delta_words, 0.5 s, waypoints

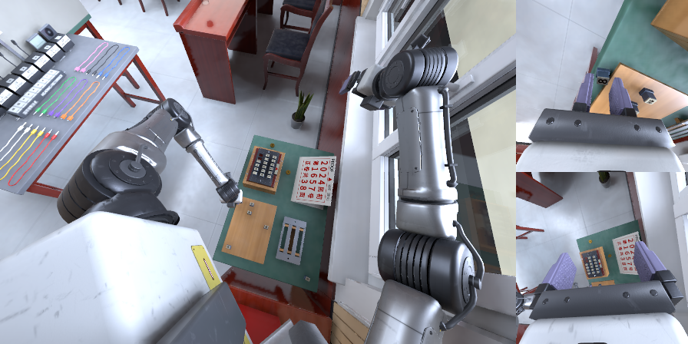R 286 358 372, 5 82 57, 91 19 -36, 94. L -119 838 187, 0 100 0, 100 0 -1, 28. Base. Head 57 68. Camera 875, 0 93 37, 100 0 0

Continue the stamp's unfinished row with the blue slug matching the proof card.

R right 0 L left 1 down 9 tipaway 0 B500500500
